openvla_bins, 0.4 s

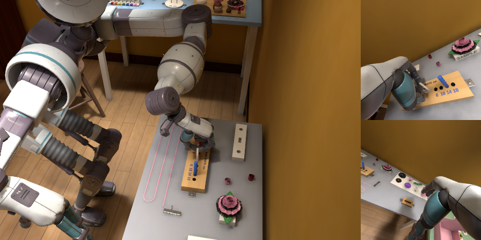R -266 236 725, 0 72 69, 96 20 -20, 119, tips 21 -14 152, 30 130 154, 6 130 155. L 64 105 1212, 1 70 72, -100 6 -4, 0, tips 24 -47 133, 28 -64 135, 9 -56 79. Camera 988, 0 -72 -69

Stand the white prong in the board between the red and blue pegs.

128 128 128 128 128 128 255 128 128 128 128 128 128 128 128 128 128 133 133 128 128 128 0 128 128 128 128 128 128 128 128 128
